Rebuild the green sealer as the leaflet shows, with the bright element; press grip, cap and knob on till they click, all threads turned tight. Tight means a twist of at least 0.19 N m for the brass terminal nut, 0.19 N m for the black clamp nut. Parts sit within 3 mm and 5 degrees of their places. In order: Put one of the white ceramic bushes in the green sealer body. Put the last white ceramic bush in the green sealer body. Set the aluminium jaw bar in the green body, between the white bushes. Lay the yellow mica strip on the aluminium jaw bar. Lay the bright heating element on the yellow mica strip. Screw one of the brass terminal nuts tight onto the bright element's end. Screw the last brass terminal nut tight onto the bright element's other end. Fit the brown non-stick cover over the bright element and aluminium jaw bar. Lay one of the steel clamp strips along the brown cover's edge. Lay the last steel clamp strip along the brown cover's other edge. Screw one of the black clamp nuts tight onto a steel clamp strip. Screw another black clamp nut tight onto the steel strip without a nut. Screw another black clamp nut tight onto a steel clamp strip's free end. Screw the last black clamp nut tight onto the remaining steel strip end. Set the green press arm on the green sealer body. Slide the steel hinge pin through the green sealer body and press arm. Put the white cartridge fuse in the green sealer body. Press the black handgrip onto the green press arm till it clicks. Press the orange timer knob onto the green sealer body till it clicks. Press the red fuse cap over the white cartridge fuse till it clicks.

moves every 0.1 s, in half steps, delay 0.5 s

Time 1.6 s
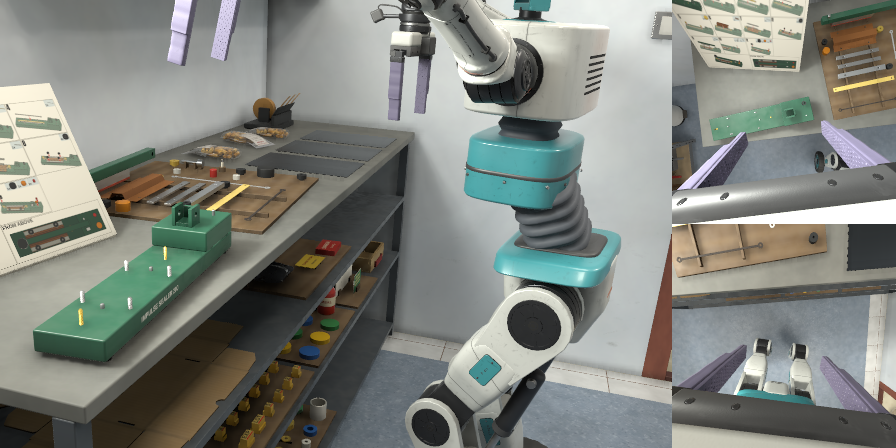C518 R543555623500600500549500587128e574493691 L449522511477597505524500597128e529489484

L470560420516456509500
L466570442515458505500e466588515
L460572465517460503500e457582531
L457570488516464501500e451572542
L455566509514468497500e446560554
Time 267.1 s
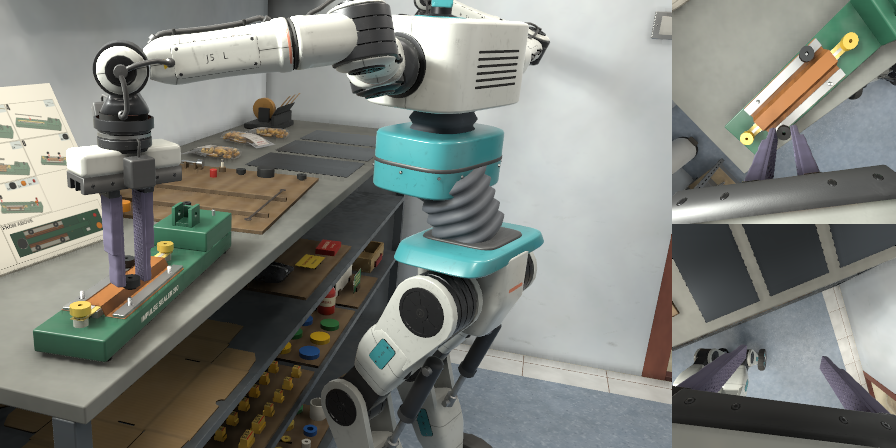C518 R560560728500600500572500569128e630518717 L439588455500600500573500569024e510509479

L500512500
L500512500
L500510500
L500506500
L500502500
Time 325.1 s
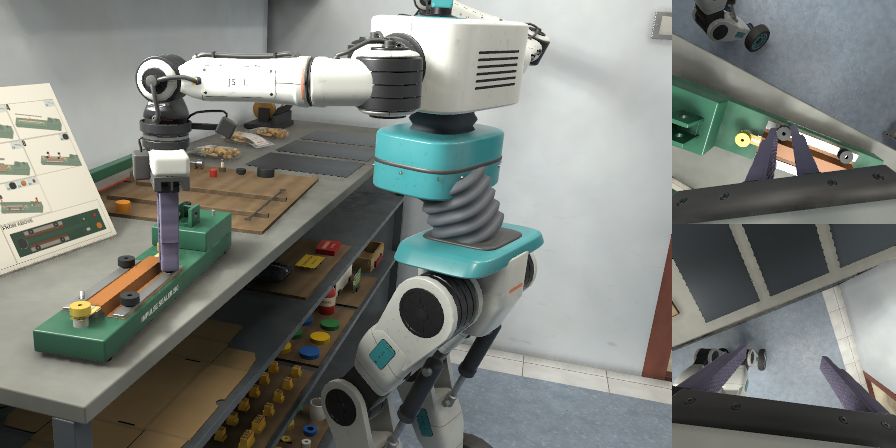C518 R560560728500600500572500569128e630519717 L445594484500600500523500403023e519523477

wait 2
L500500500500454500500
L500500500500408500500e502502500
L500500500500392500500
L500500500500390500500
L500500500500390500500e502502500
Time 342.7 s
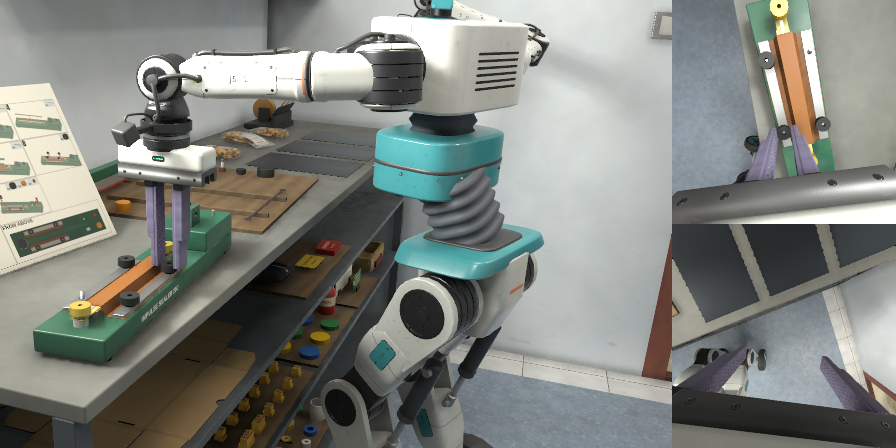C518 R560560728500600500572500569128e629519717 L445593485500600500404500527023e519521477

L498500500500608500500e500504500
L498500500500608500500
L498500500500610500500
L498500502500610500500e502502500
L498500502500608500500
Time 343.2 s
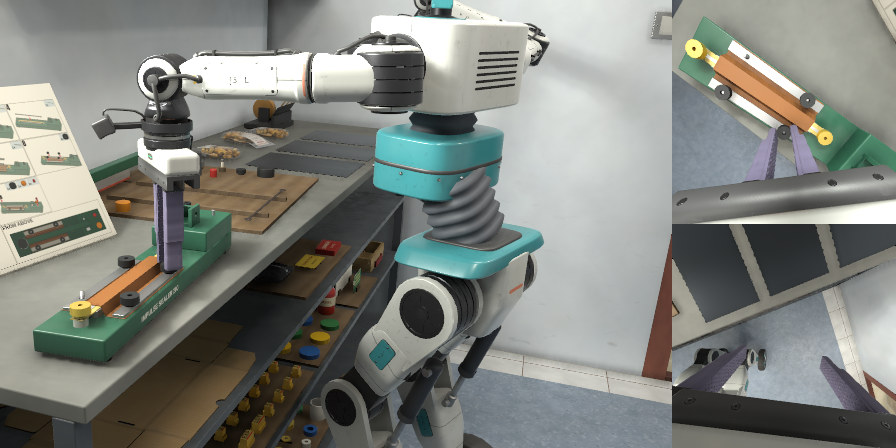C518 R560560728500600500572500569128e629519717 L445593484500600500457500590023e520521477

L498500502500608500500e502504500
Re502496500 L498500502500608500500
L498500502502608500500e502504500
Re502498500 L498500502502610500500
L500500500500610500500e502504500
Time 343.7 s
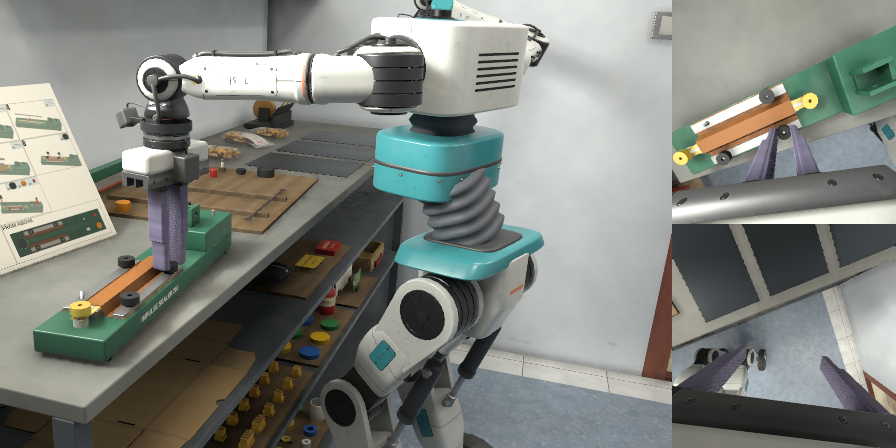C518 R560560728500600500572500569128e629519717 L445594484500600500555500584023e520522477

L500500498500610502500
L500500498500610502500e500508500
L498500498500602500500
L500500500500478500500
hold
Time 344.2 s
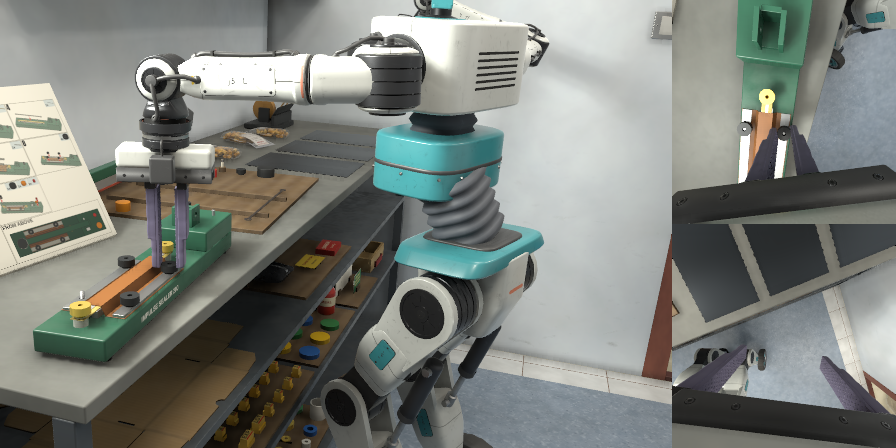C518 R560560728500600500572500569128e629519717 L445594485501600500600499497023e519522477

L500500502500472500500
hold
hold
L500500500500534500500
L500500500500570500500
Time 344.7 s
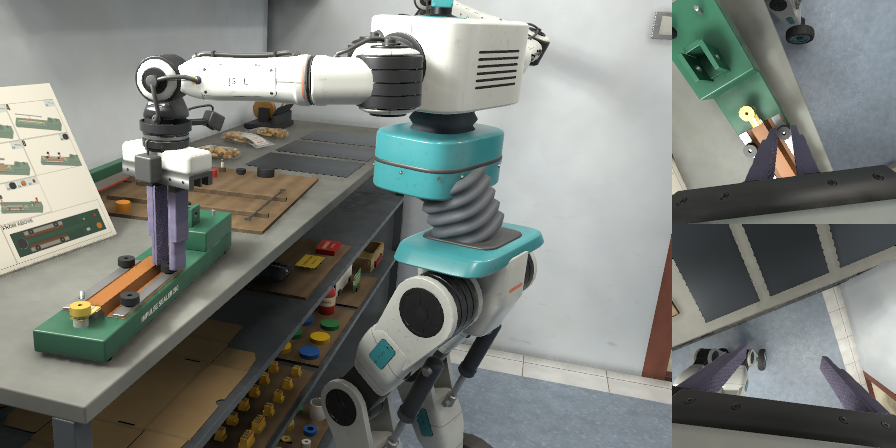C518 R560560728500600500572500569128e630519717 L445594484500600500589500455023e519522477

L500500500500584500500e502508500
L500500500500580500500
L500500500500552500500
hold
hold
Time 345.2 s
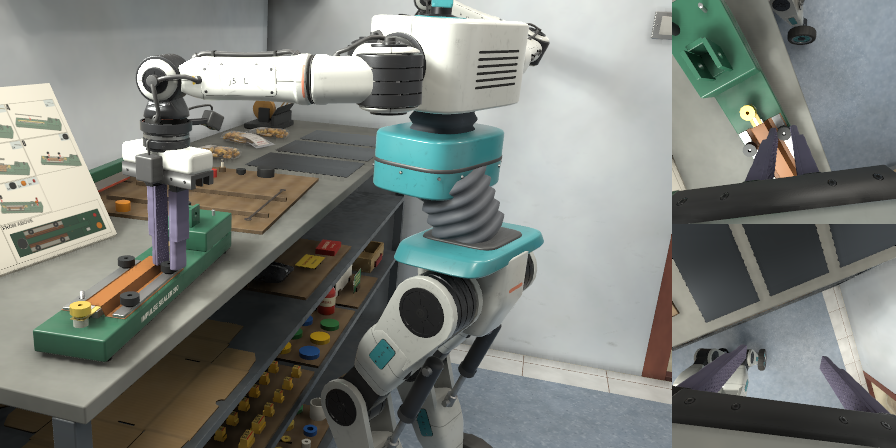C518 R560560728500600500572500569128e630519717 L445594485500600500582500443023e519522477

hold
L500500502500500500510
hold
hold
hold
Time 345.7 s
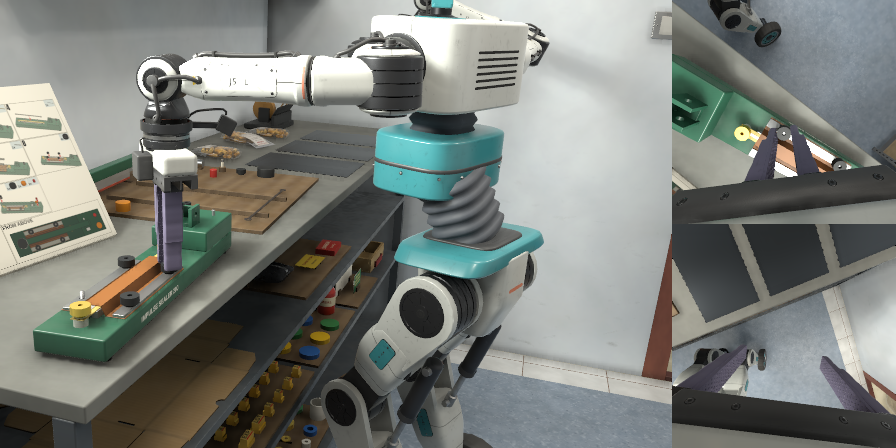C518 R560560728500600500572500569128e629519717 L445594484500600500548500412023e520522477

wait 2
L500490500500498500500
L498470502500494500500
L500454512500486500500
L500446531500476500500
L500448553500468500500
L501454573502464500500
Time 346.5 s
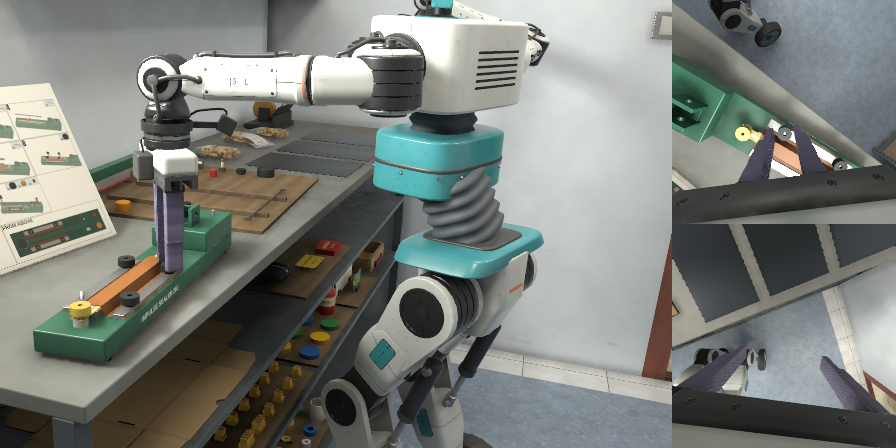C518 R560560728500600500572500569128e629519717 L445594485500600500548500412033e520522477

L501464587502464498500e470494502
L501472598500462498500e460498502
L501478606500462500504e454498503
L501484608502462500500e444494507
L502490610502464500500e433500511
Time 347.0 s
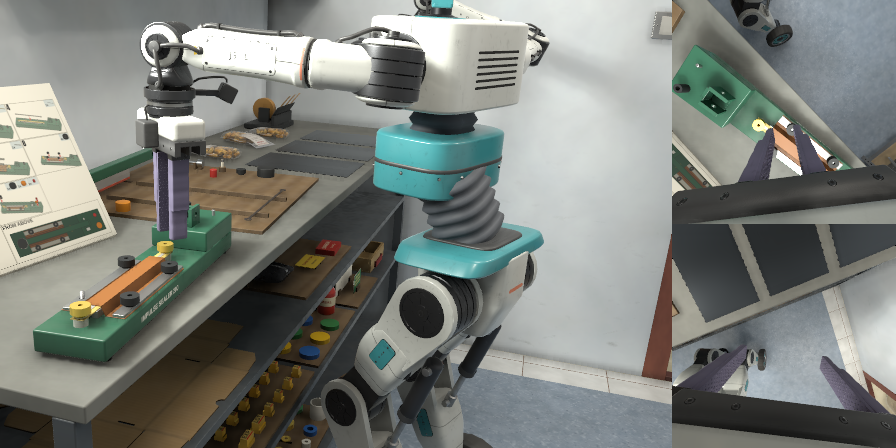C518 R560560728500600500572500569128e629519717 L445582491500600500563500422033e519519477

L500492610502464500500
L500496610502464500500
L502498612502466500500
L502500612502466500500
L500502610502466500500
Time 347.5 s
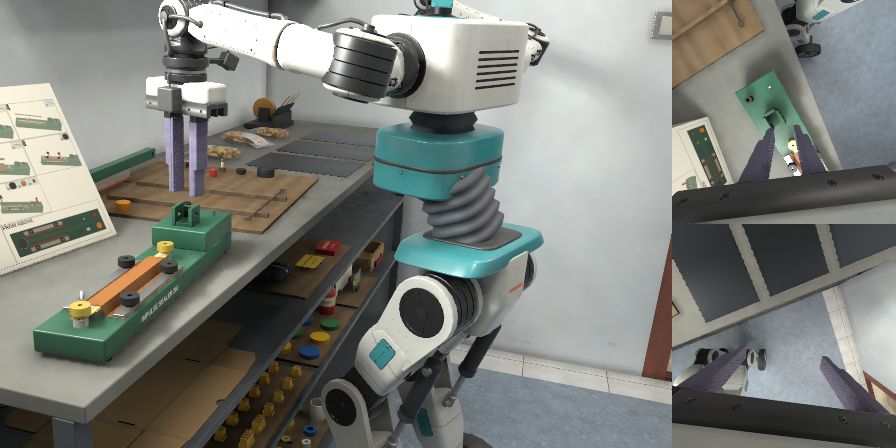C518 R560560728500600500572500569128e629519717 L445574518500600500586500449033e508518478

L500504610502466500500
L502506610502466500500
L502506610502466500500
L500508610500466500500
L500510610500466500500e424518599
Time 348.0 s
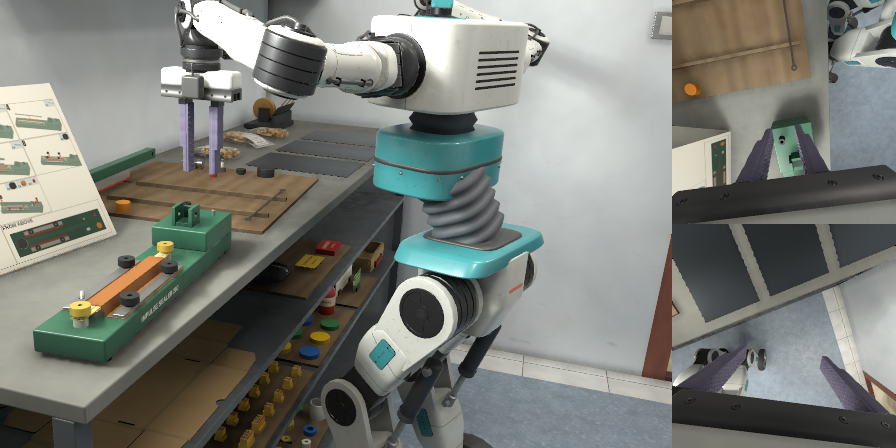C518 R560560728500600500572500569128e629519717 L445573549500600500598500479037e484519485

L502510610502466500500e439514600
L500510610502468500500
L502514610502468500500
L502514610502466502500
L502514610502466502500
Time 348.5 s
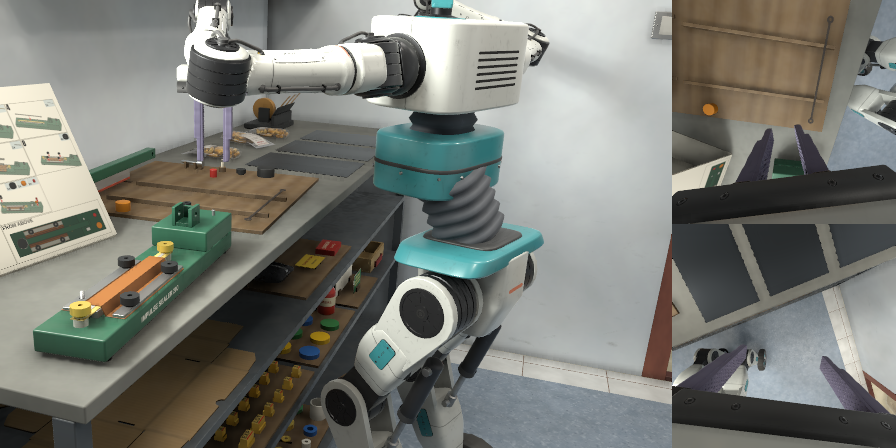C518 R560560728500600500572500569128e629519717 L445575579500600500599500511037e457526507

L500516610502468502500e485488599
L499518608500466500500e493484595
L499518608502466502500e500492600
L499522608502466502500
L499522608502464502500
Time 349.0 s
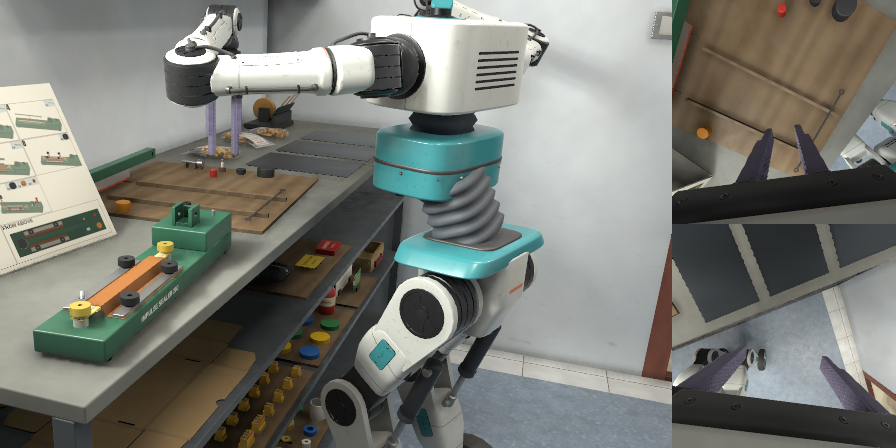C518 R560560728500600500572500569128e629519717 L446578609501600500591500541037e443531537

L499524606502462502500
L498528602502462502500
L499530598502462502500
L499530586502464502500
L498530570502466502500
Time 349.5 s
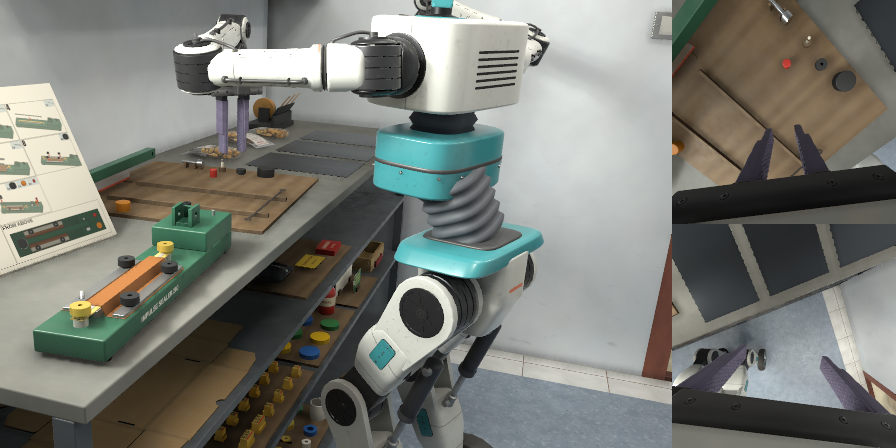C518 R560560728500600500572500569128e630519717 L446583639500600499574500568037e442529566

L495526548502472502500
L495522527502478502500
L496518513502486502500
L497516505502494500500
L498510502502498500500
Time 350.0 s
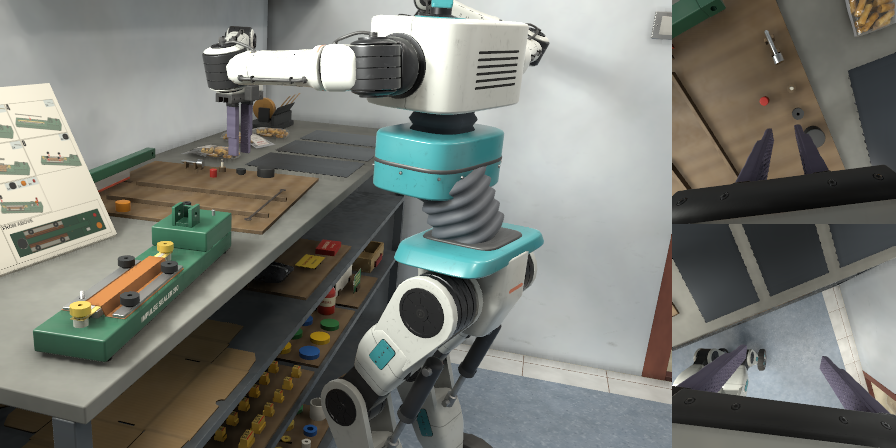C518 R560560728500600500572500569128e629519717 L447590666500600499546501589037e451531592

L500504500
hold
hold
hold
L500512500
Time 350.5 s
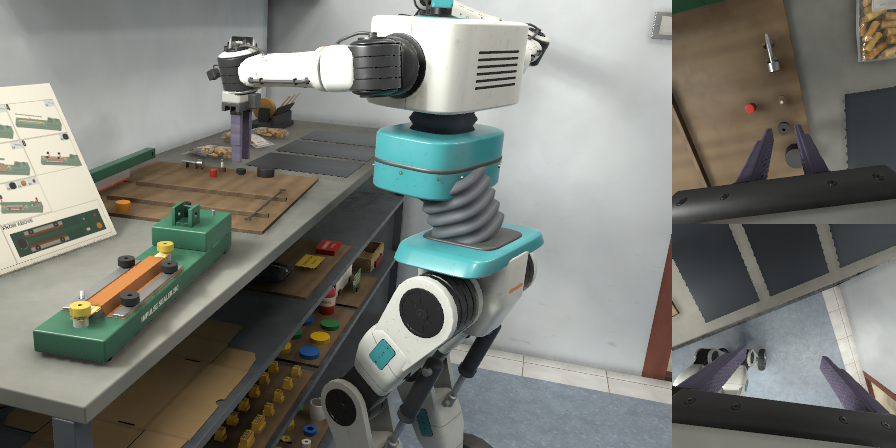C518 R560560728500600500572500569128e629519717 L446596673500600500529500596037e456533599

L502524498
L502526498
L502520500
L500514500
hold
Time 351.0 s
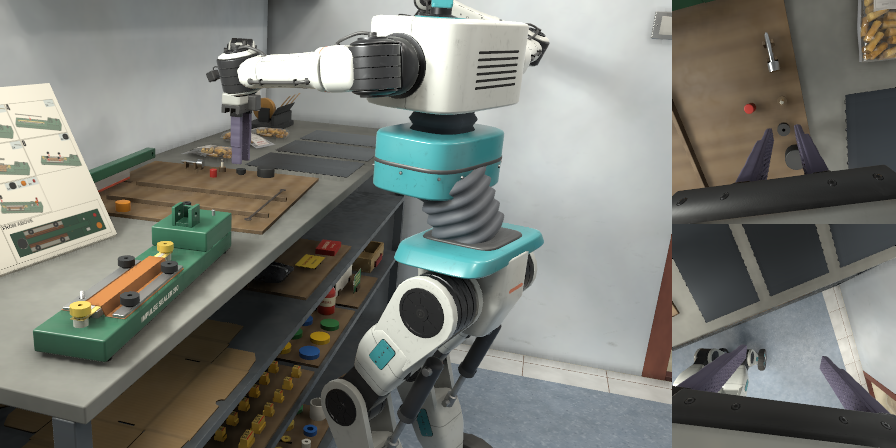C518 R560560728500600500572500569128e630519717 L446597673500600500529500596037e455534599

L500502500
L500500500500500500463
hold
hold
hold
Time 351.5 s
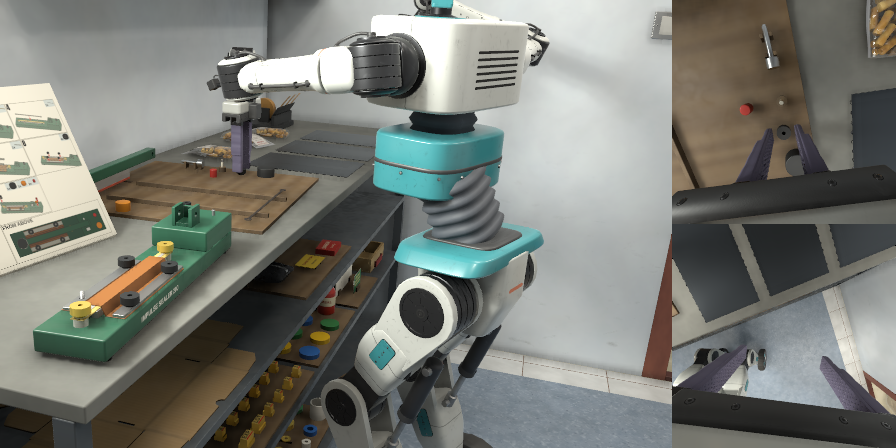C518 R560560728500600500572500569128e630519717 L447602673500600500529500596037e456537598

hold
hold
hold
hold
L500486498500496500500
L499472494500490500500e492482491
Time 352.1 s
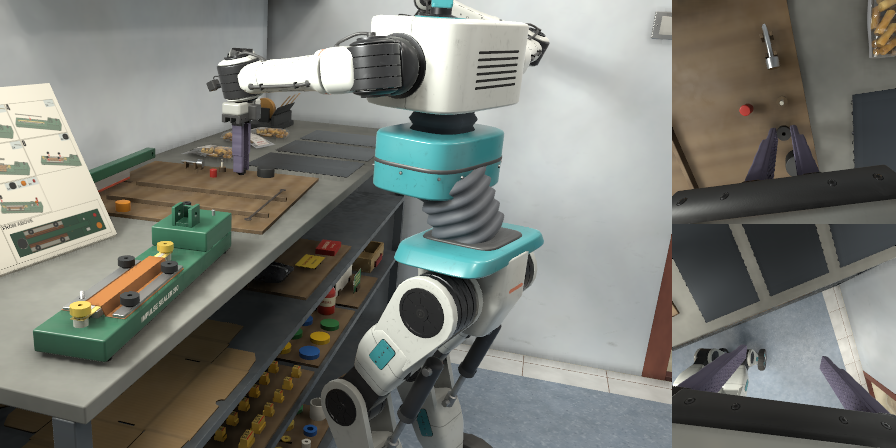C518 R560560728500600500572500569128e630519717 L446602673500600500529500596023e456537598

L498466480500480500500e483482477
L497468464500472500500e474486464
L493470446500466500500e469496447
L492470430500464498500e466500431
L492472418500464498500e466500423
L490474410498462498500e469494418
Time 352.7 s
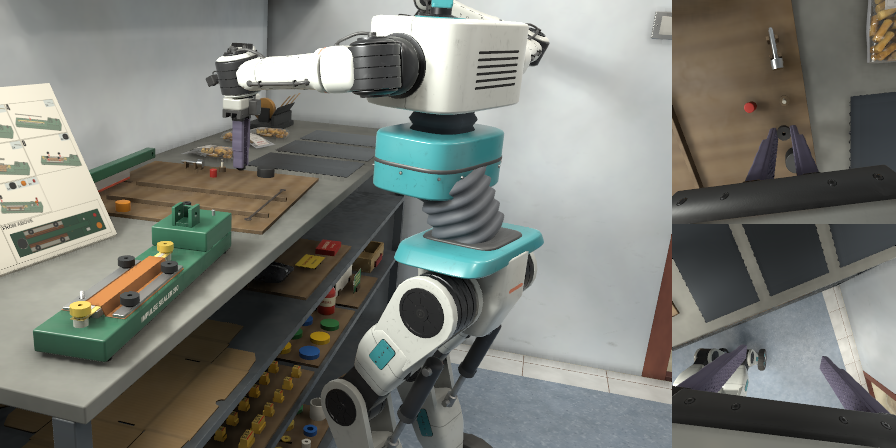C518 R560560728500600500572500569128e630519717 L446598672500600501523500597023e455535598

L489476404498462498500
L488478398500462498500
L489480394500462498500
L488482392498462498500
L488484392498462498500
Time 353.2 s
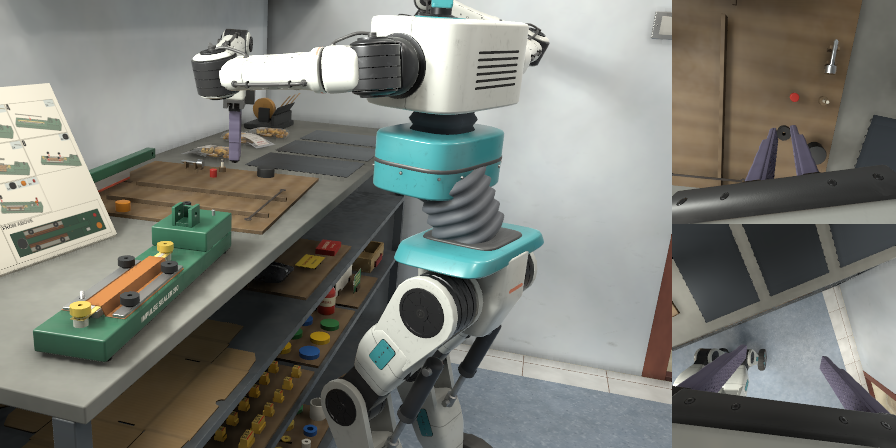C518 R560560728500600500572500569128e630519717 L445591657499600501494499600023e446534581

L486484391498462498500
L488484390497464496500
L488486390500464498500
L486488391500464498500
L488488390498464498500
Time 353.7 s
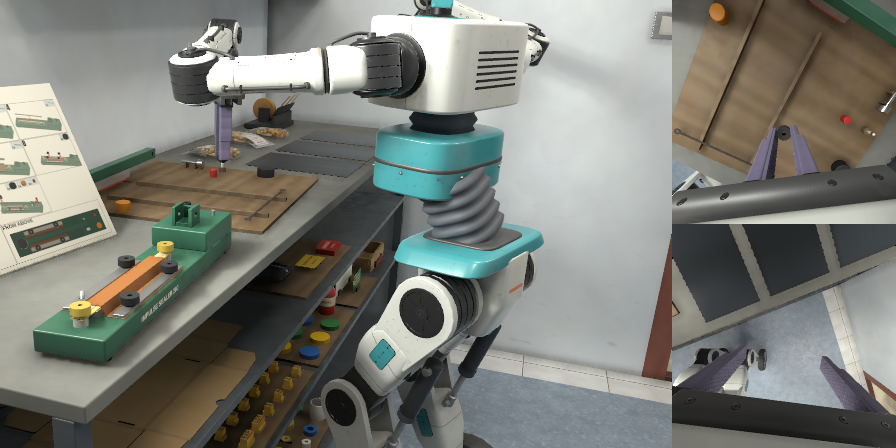C518 R560560728500600500572500569128e630519717 L442585629499600501459498591023e441533555

L488490390498464498500
L486490391500466498500
L486490391500466498500
L488490390498464500500
L488492390498464500500
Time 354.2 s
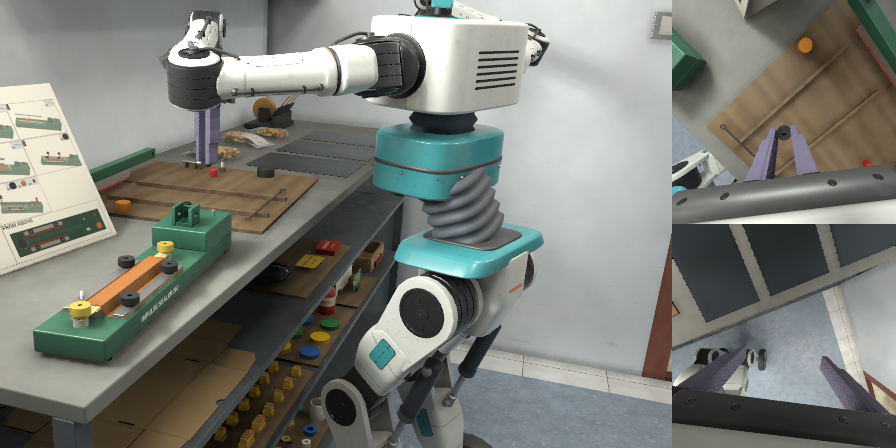C518 R560560728500600500572500569128e630519717 L438580596499600501428499569023e447531526

L486494391498466500500
L486494391500466500500e574478444
L488494390500464498500e576484450
L488494390500464500500e570486461
L488496390498464500500
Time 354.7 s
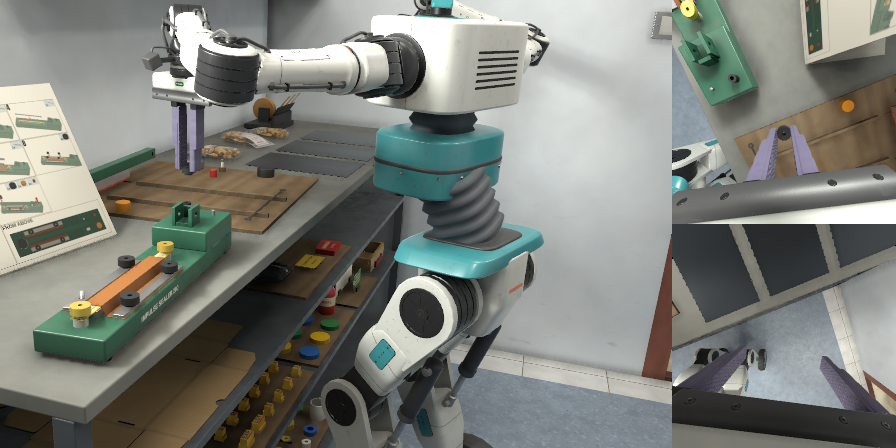C518 R560560728500600500572500569128e630519717 L435578566499600501409499541023e463525500

L486498391498464500500
L486500391498464500500
L486500391498464500500
L488500390498464500500e536498489
L488502390498462500500
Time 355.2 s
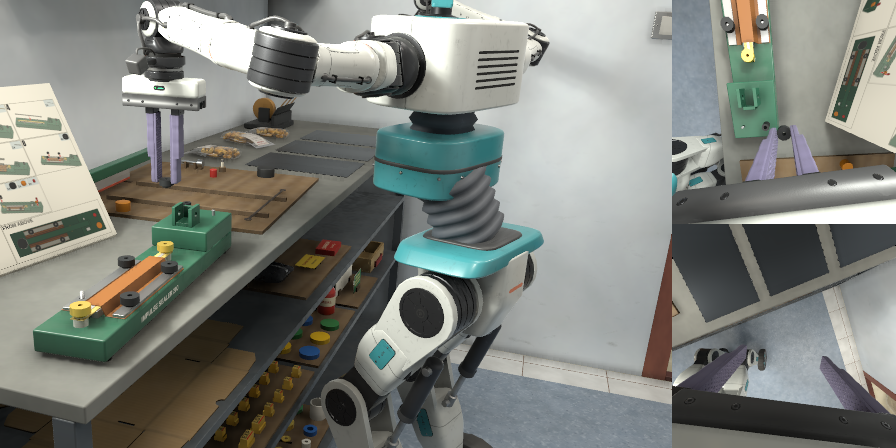C518 R560560728500600500572500569128e630519717 L431576536500600501400499509023e484519485

L486504393500462500500
L487506395498464500500
L488508398498464500500
L488510402498462500500
L489514406498462500500
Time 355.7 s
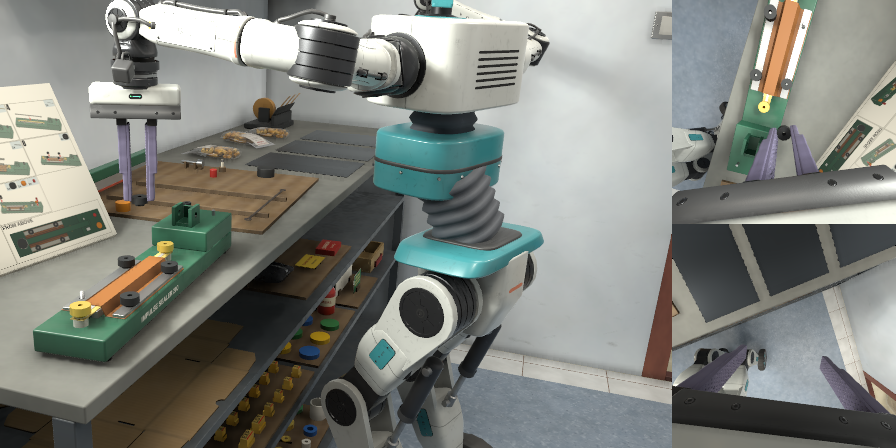C518 R560560728500600500572500569128e630519717 L428576506500600501403500474023e498516480

L490518412498462500500
L490520420498462500500
L489524437498466500500
L491528453498470500500
L494528471498476500500
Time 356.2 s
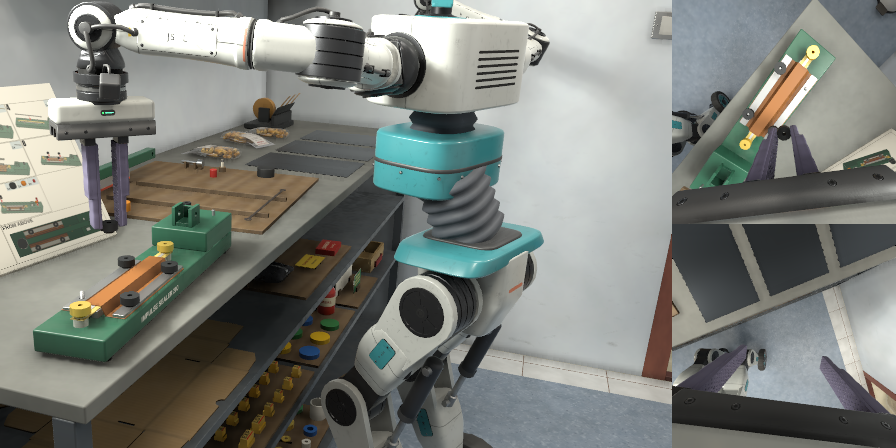C518 R560560728500600500572500569128e630519717 L425578478500600501419501442023e500515480

L497524484498482500500
L499518494498490500500
L500512498500496500500
hold
hold
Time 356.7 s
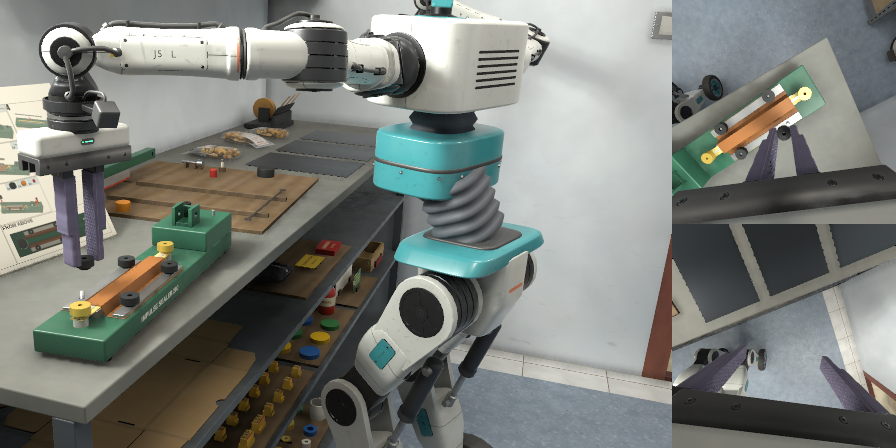C518 R560560728500600500572500569128e630519717 L423585460500600501442501419023e495516481

hold
L498502502
L496504503
L496506503
L498508500
L500510500
L500510500
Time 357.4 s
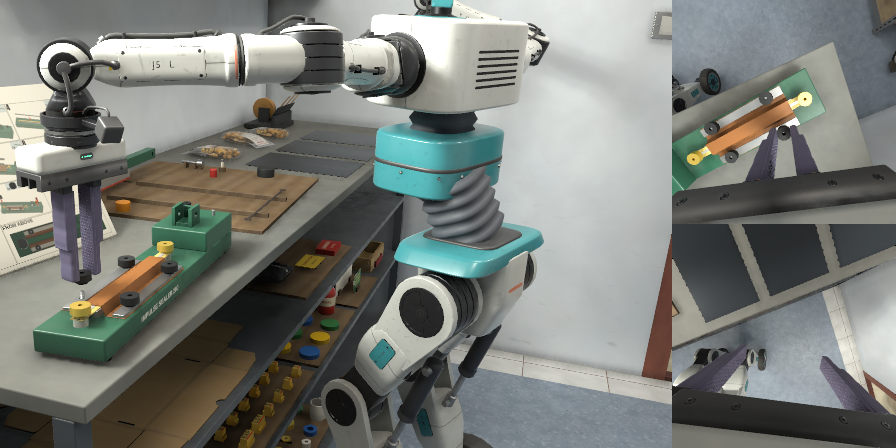C518 R560560728500600500572500569128e630519717 L422588458500600500447500415023e494517481

L500510500
L500512500
L500512500
L500508500e504510499
hold
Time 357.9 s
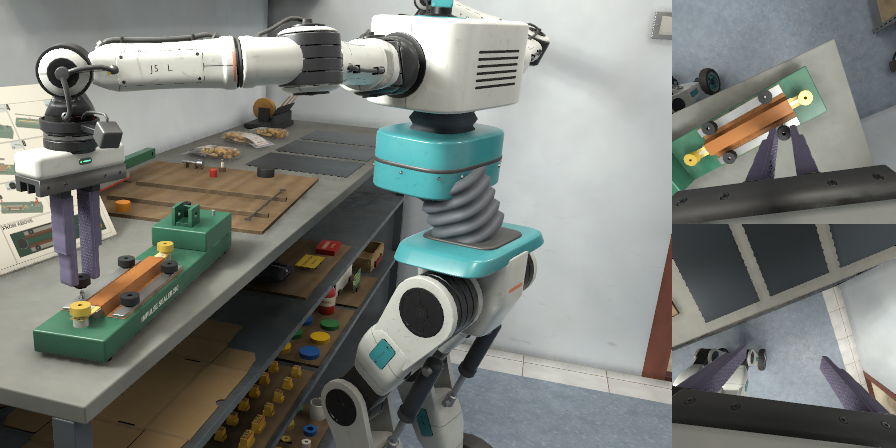C518 R560560728500600500572500569128e630519717 L422590459500600500447500415023e493518482

L498502500
hold
hold
L498502500500544500500
L498502500500590502500
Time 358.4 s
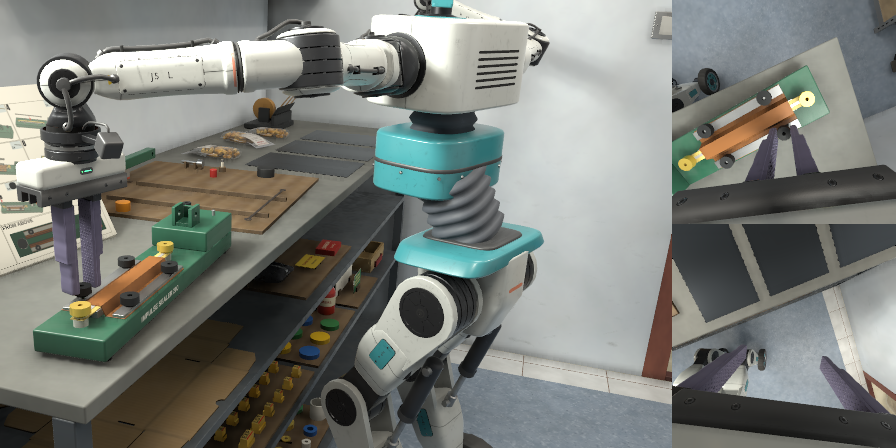C518 R560560728500600500572500569128e630519717 L422593458500600500447500415023e493519481

L498502500500606502500
L498502500500608500500
L498502500500608500500
L498502500500606500500
L498502500500606500500
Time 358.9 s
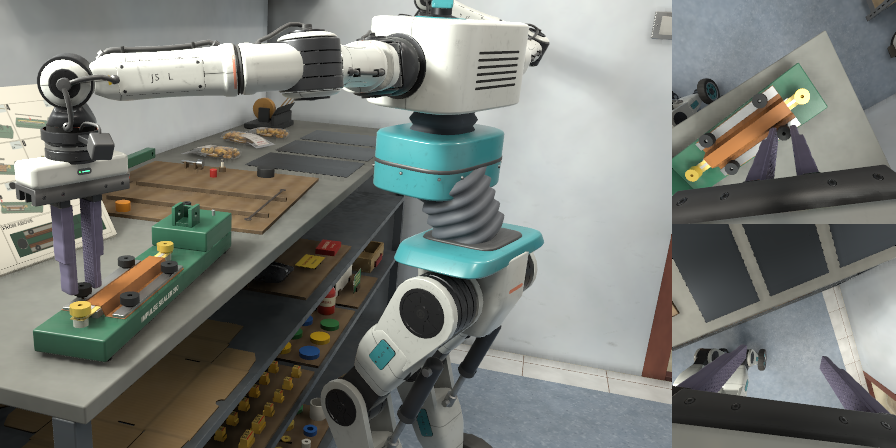C518 R560560728500600500572500569128e629519717 L422593458500600500430500429022e493519481

L498502500500608500500
L498502500500608500500
L498502500500608502500
L498502500500606502500
L498502500500606500500
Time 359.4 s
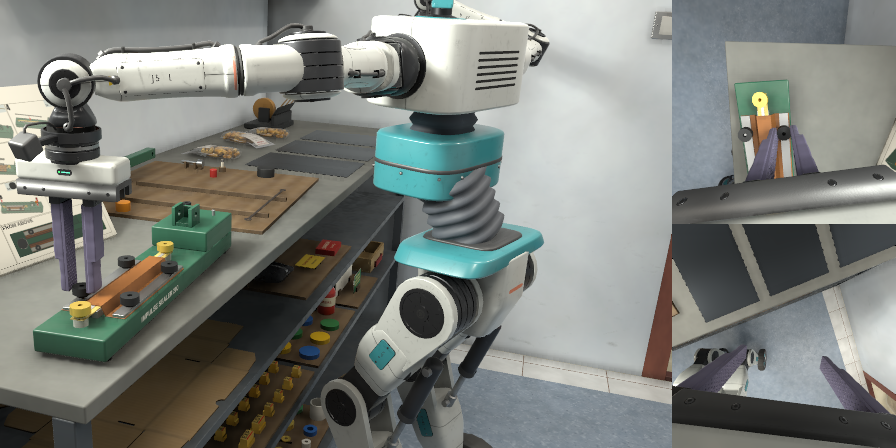C518 R560560728500600500572500569128e629519717 L422593458500600500402500522022e493520481

L498500500500608500500e496510499
L498500500500608500500
L498500502500606500500
L498500502500606502500
L498500502502608500500
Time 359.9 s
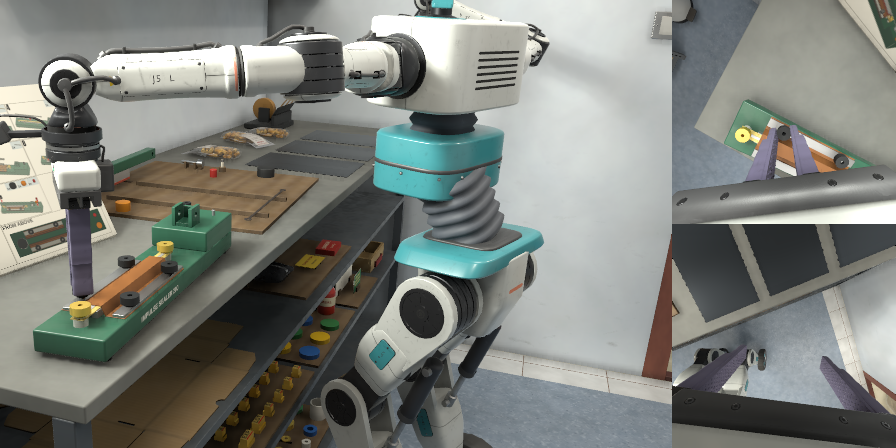C518 R560560728500600500572500569128e629519717 L422593458500600500467500594022e494520481

L498500502500608500500
L498500502500608502500
L498500502502608500500
L498500502502606500500
L498500502500606502500
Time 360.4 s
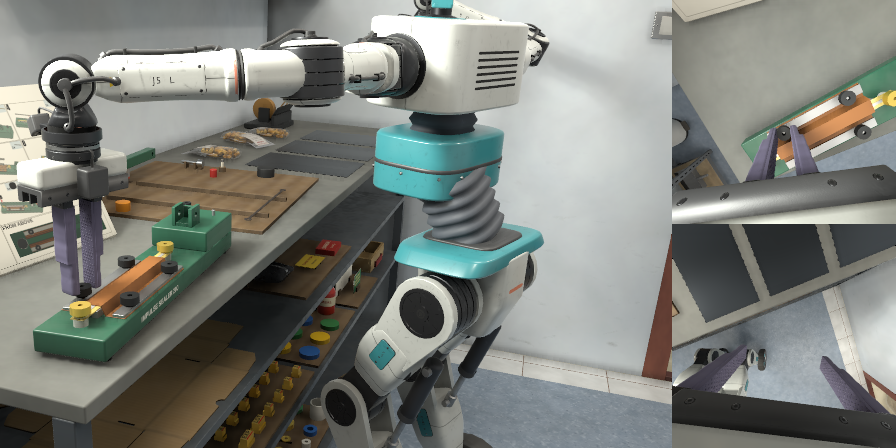C518 R560560728500600500572500569128e629519717 L422593458500600500563500578022e494521481

L498500502500608502500
L498500502500608500500
L498500502502608500500e498508500
L498500502502600500511
L498500502500562500500
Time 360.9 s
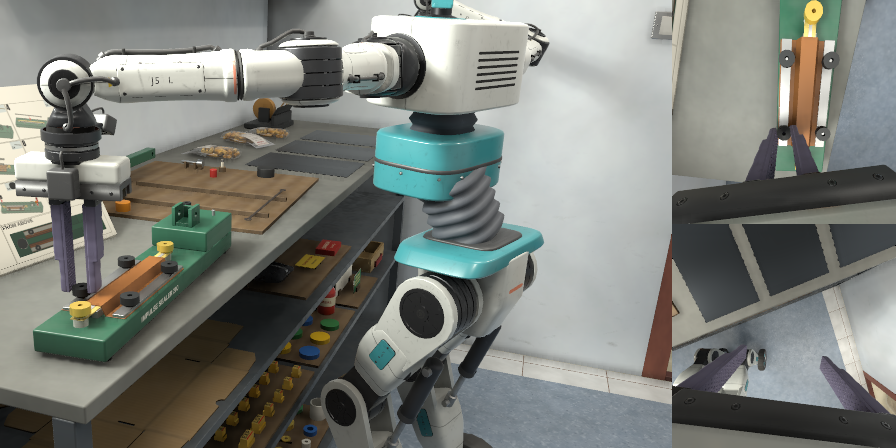C518 R560560728500600500572500569128e629519717 L422593458500600500599500488022e493521481

L498500502500522502500
hold
hold
hold
hold
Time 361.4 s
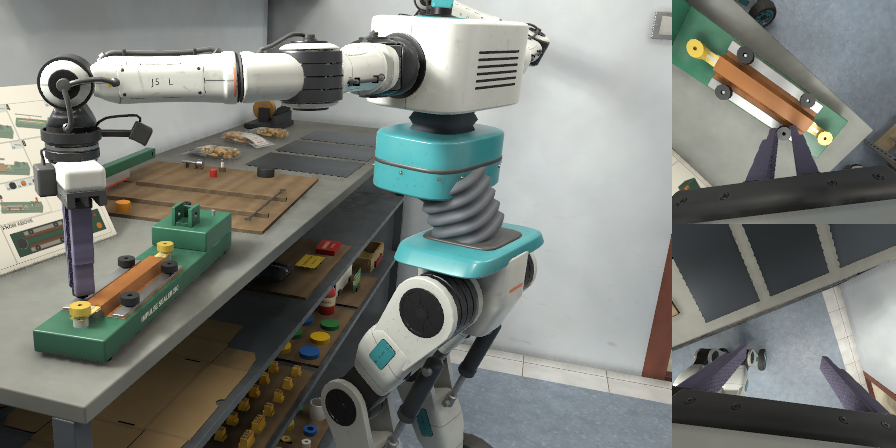C518 R560560728500600500572500569128e629519717 L422593458500600500548499412022e494522481

L502502500500492500500
L500504500500478500500
L500502500500444500500
L500500500500410500500
L500500500500396500500
L500500498500392500500
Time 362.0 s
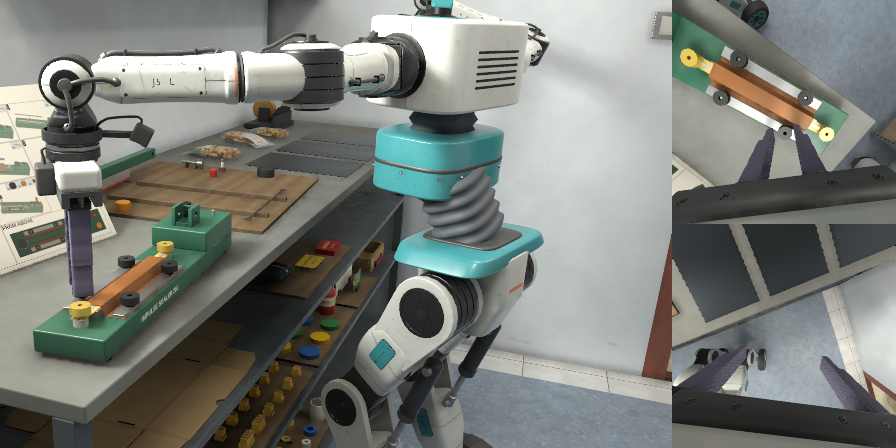C518 R560560728500600500572500569128e630519717 L422593459500600500545500411033e494522481

L500500498502392500500
L500500500502392500500e498502500
L500500502500392498500
L500500502500392498500
L500500500500392500500
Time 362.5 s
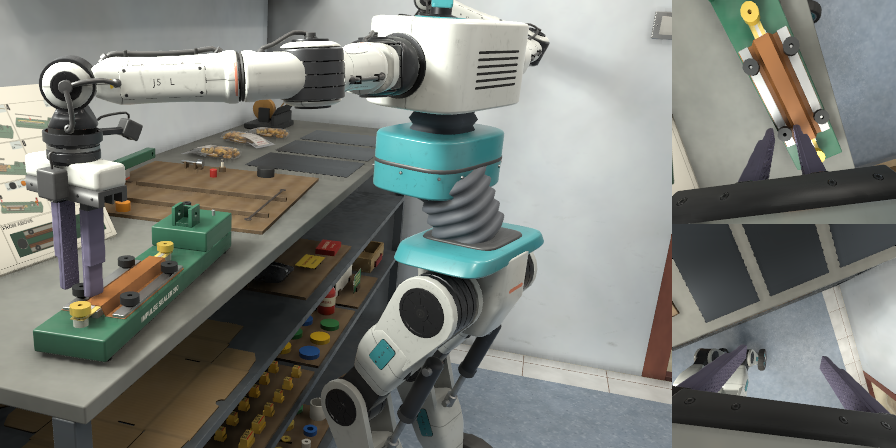C518 R560560728500600500572500569128e630519717 L422594459500600500592500461033e494522481

L500500498500392500500
L500500500500392500500e502504500
L500500500500392500500
L500500500500392500500
L500500500500392500500
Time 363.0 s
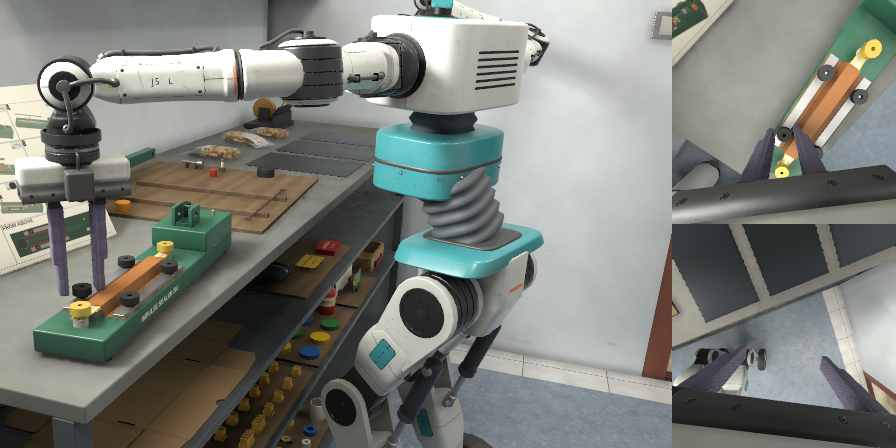C518 R560560728500600500572500569128e630519717 L422594459500600500581500558033e493521481

L500500500502392500500
L500500500502392500500
L500500500500392500500
L500500500500392500500
L500500500500392500500e502502500
